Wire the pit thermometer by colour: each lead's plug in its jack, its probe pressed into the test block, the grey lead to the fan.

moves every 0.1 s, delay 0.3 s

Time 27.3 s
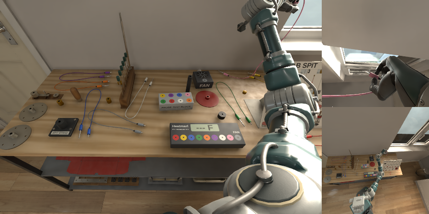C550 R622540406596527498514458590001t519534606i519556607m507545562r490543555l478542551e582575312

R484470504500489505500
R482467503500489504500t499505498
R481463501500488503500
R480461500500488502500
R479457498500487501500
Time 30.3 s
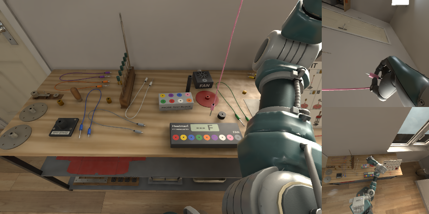C550 R529475350488524596406465497001t518535606i519556607m507545563r490543555l478542551e567546326

R452501484501491496500t502513493i503487491
R463501488501494497500t501512494i502488492
R471500490501495498500t501507496i500492495m500501499
R472500490501495498500t500505498i501494497
R470500490501495497500
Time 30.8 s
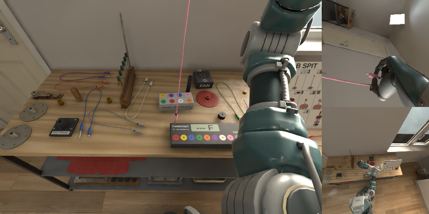C550 R503476341472525593406472479001t518535606i519556607m507545563r490543555l478542551e557542329

R469501490501496497500
R470501491501496497500
R471501490501495498500
R471501490501495498500
R470501490501495498500
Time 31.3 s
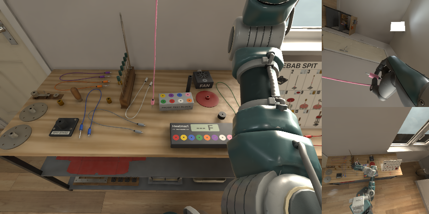C550 R489477337466525591407477471002t518534606i519556608m507546562r490543555l478542551e549539331

R470500491501496497500
R470500491501495497500
R470500490501495497500
R470501490502495498500t500507497i501492497
R471501490502496498500
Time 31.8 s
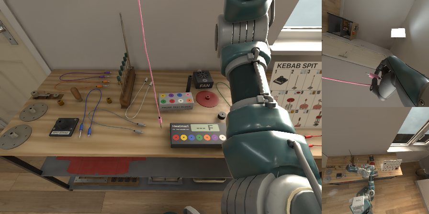C550 R474477333460526588409481464002t518534606i519556608m507546562r490543555l478542551e540536333

R469501490501495497500
R461501487502494497500
R452502485502493496500
R449502485503492496500
R452501485503492496500
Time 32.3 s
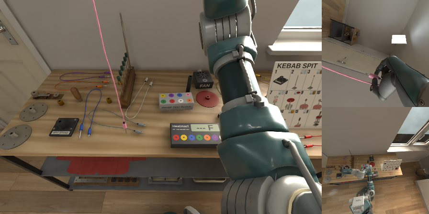C550 R458478329454526585411486456002t517534606i518556609m507546562r490543555l478542551e530534333

R457501486503493497500t501509496i502491495m500499501
R461501487502494497500t501508496i502492495
R465501489502495498500
R469501490502495498500
R473501491502495498500i501492496
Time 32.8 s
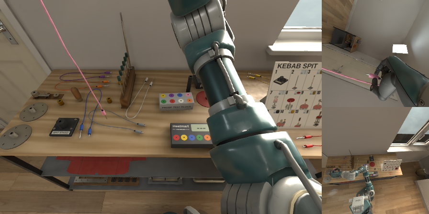C550 R435479323445526580417494445001t517534606i519556609m507545562r490543555l478542551e515531331

R477501492502496498500
R481501493501497499500
R484500493501498499500
R489499495501498500500
R492499496e499498499
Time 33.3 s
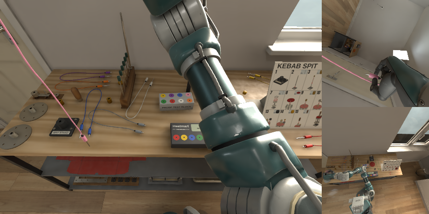C550 R420480319441526576421499439001t517534606i519556609m507545563r490543555l478542551e506529328

hold
hold
hold
hold
R499500498500500499500
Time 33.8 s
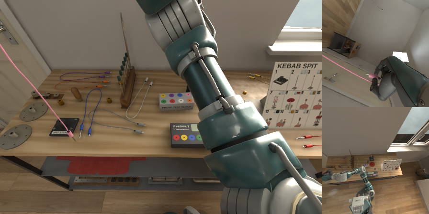C550 R416480318439526575422500437001t517534606i519556609m507545563r490543555l478542551e503528327

hold
hold
hold
B499502494
B497507482
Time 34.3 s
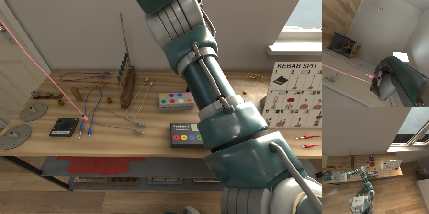C550 R416480318439526575422500437001t517534606i519556609m507545563r490543555l478542551e503528327

B495513466
B493519451
B492524439
B491528429
B491530424
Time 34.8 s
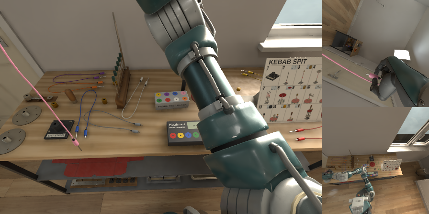C550 R416480318439526575422500437001t517534606i519556609m507545563r490543555l478542551e502528327

B490531421
B490530423
R500500498 B491529427
B492525435
B493521445
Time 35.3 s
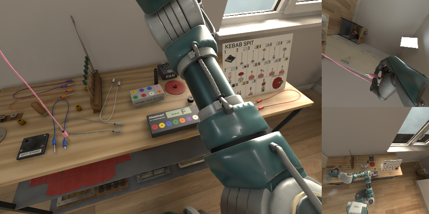C550 R416480318439526575422500437001t517534606i519556609m507545563r490543555l478542551e501528328

B495516459
B497510474
hold
hold
hold
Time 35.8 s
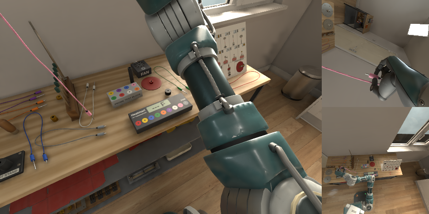C549 R416480318439526575422500437001t517534606i519556609m507545563r490543555l478542551e504528328

hold
hold
hold
hold
hold
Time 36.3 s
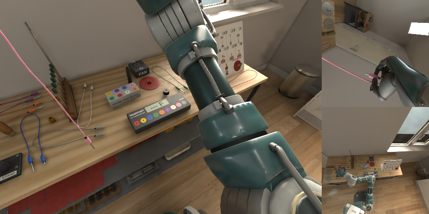C550 R416480318439526575422500437001t517534606i519556609m507545563r490543555l478542551e503528327

hold
hold
hold
hold
hold
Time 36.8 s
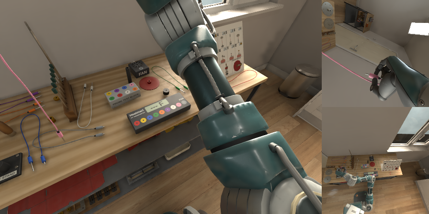C550 R416480318439526575422500437001t517534606i519556609m507545563r490543555l478542551e503528327

hold
hold
hold
hold
hold
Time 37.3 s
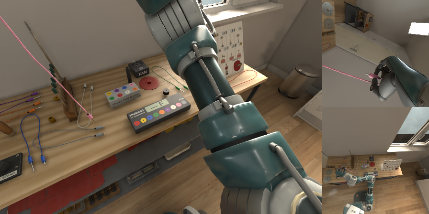C550 R416480318439526575422500437001t517534606i519556609m507545563r490543555l478542551e503528327

hold
hold
hold
hold
hold
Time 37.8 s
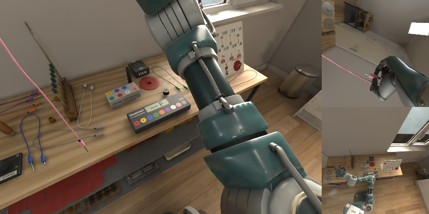C550 R416480318439526575422500437001t517534606i519556609m507545563r490543555l478542551e503528327

hold
hold
hold
hold
hold
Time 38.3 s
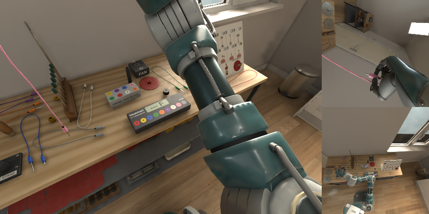C550 R416480318439526575422500437001t517534606i519556609m507545563r490543555l478542551e503528327

hold
hold
hold
hold
hold
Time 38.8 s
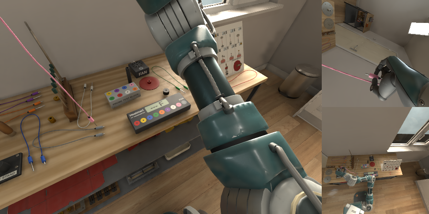C550 R416480318439526575422500437001t517534606i519556609m507545563r490543555l478542551e503528327

hold
hold
hold
hold
hold
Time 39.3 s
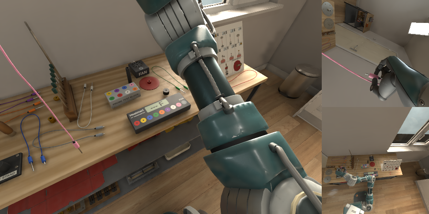C550 R416480318439526575422500437001t517534606i519556609m507545563r490543555l478542551e503528327

hold
hold
hold
hold
hold
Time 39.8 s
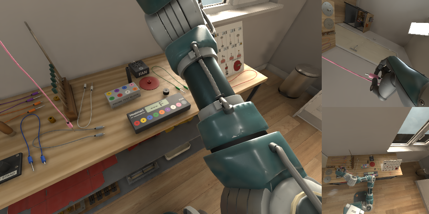C550 R416480318439526575422500437001t517534606i519556609m507545563r490543555l478542551e503528327

hold
hold
hold
hold
hold
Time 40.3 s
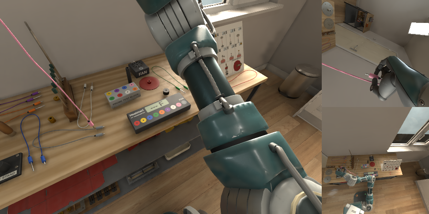C550 R416480318439526575422500437001t517534606i519556609m507545563r490543555l478542551e503528327

hold
hold
hold
hold
hold
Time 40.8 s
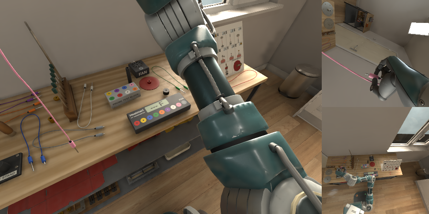C550 R416480318439526575422500437001t517534606i519556609m507545563r490543555l478542551e503528327

hold
hold
hold
hold
hold
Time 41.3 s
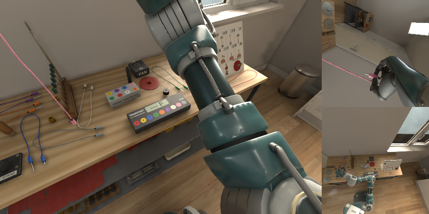C550 R416480318439526575422500437001t517534606i519556609m507545563r490543555l478542551e503528327

hold
hold
R497500494499502499500
R494501490497505498500e500487495
R488502483495509496500e498477490
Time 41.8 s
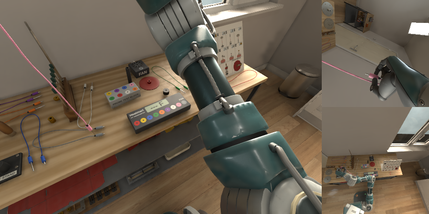C550 R416480318439526575422500437001t517534606i519556609m507545563r490543555l478542551e503528327

R484503479492512495500e490472484
R479505472489516494500
R475509468487518493500
R475513468487518493500t501509496i501491495
R480517472488516495500t501508496i501492495e478481473
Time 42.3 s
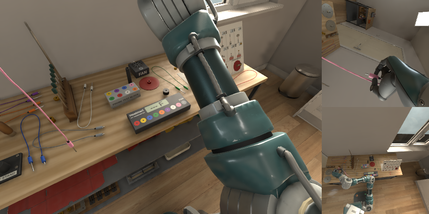C550 R411482312451536579415500448001t517534606i519556609m507545563r490543555l478542551e501520323

R489519481491513497500e491487484
R498519490494509498500e500494495
R509519500e511500507
R518518508498501500500e522503516
R527514513e528506521
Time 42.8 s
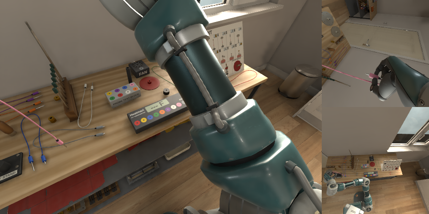C549 R403490300478555580404500473001t517534606i519556608m507545563r490543555l478542551e490509310

R532509516t501509496i502491495
R534507518500501500500e531509520
R534508519t501511495i502490494e539504517
R533514518500502499500t501509496i501491495e539506516
R533521518500504499500t501508496i500492496
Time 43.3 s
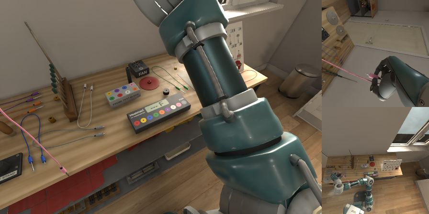C550 R414498305479557579403499475001t517534606i519556608m507545563r490543555l478542551e499510317

R530530517500506499500t501509495i500491495
R526536517500507500500t502511494i501490494
R520534513499507500500t502512494i502489493
R515530509499507500500t502514493i502487492
R512526506500506499500t502515492i502486491
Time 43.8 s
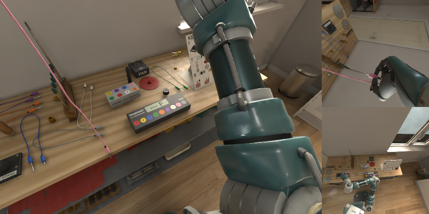C550 R432510316486557581402500483001t517534606i519556608m507545563r490543555l478542551e519518327

R512526506500506499500t502514493i502487492
R513525508500506499500t502515492i503486491
R512526508500506500500t501511494i502490494m500501499
R512526507500505500500t501508496i502492496
R513527507500506500500
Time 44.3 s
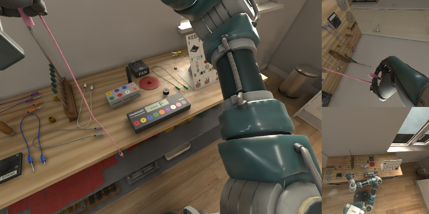C550 R440524321495558581400500493001t518535606i519556608m507545563r490543555l478542551e526525330

R519534512500508499500e521516505
R524541516500510499500i500492496
R524537516500509500500i500491495
R520529513500507500500t501510495i500490494m500499501
R517522511500506500500t501512494i502488493
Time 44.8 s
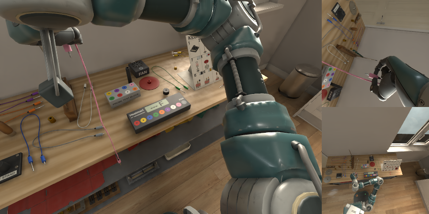C550 R449540327505558582400500506001t518534606i520556609m507546562r490543555l478542551e535533333

R516521510500506499500t501508496i502492496
R517521510500506499500
R518520511500505500500
R518520512500505500500
R518520512500506500500
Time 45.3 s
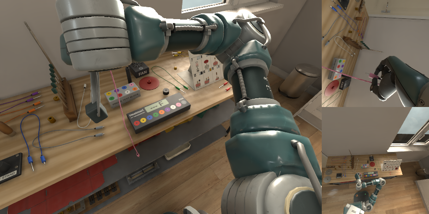C550 R458552333513558580401500516001t517534606i519556609m507545563r490543555l478542551e542540333

R518520512500506500500
R518520512500506500500
R519519512500505500500
R518519512500505500500
R519519512500506499500
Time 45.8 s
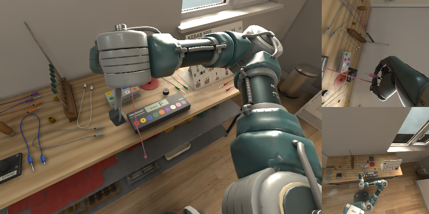C550 R468563341521558578404500527001t518534607i520556609m507545563r490543555l478542551e554549331

R518520511500506499500
R518520511500506500500
R518520512500505500500
R519519512500505500500
R519519512500506500500
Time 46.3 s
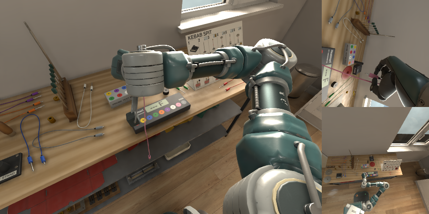C550 R478573347529558576407500536001t518534606i520556609m507545563r490543555l478542551e564555328

R519519512500506500500
R518519512501506500500
R518519512501505500500
R519520512500505500500
R519520512500505500500
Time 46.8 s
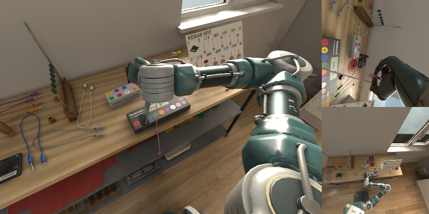C550 R487582353536559573410500544001t518534607i520556609m507545563r490543555l478542551e571558324

R519519512500506500500
R518519512500506500500
R518519512500506500500
R518520512500505500500
R519519512500505500500
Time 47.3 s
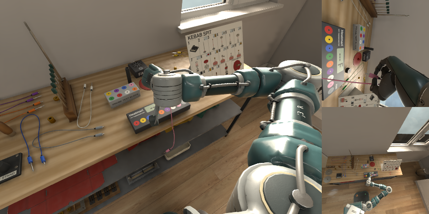C550 R497592360542559569415500552001t518534606i520556609m507545563r490543555l478542551e579562318

R519519512500505500500
R519519512500504500500
R519520512500504500500
R519521512501504500500
R523526515501504500500
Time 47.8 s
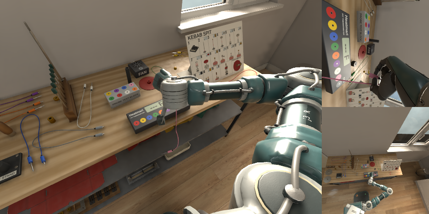C550 R506603366548559565420500560001t518534606i520556609m507545563r490543555l478542551e584563314

R527532518500504500500
R527533517
R521530514
R513524508
R508519505
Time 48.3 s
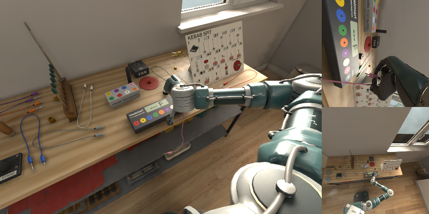C550 R518616374553559561424500565001t518534606i520556609m507545563r490543555l478542551e589564309

R504511501
R501506500
R500502499
hold
hold
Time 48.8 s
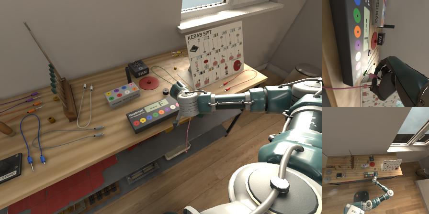C550 R524626378553559561424500565001t518534606i520556609m507545563r490543555l478542551e590566307

hold
hold
hold
hold
hold
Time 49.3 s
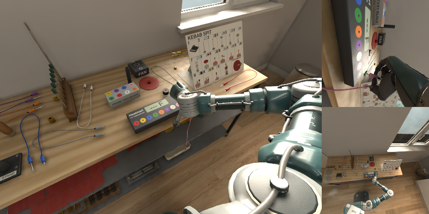C550 R524627378553559561424500565001t518534606i520556609m507545563r490543555l478542551e590566308

hold
hold
hold
hold
hold
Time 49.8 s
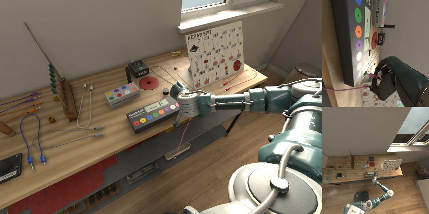C550 R524627378553559561424500565001t518534606i520556609m507545563r490543555l478542551e590566308

hold
hold
hold
hold
hold
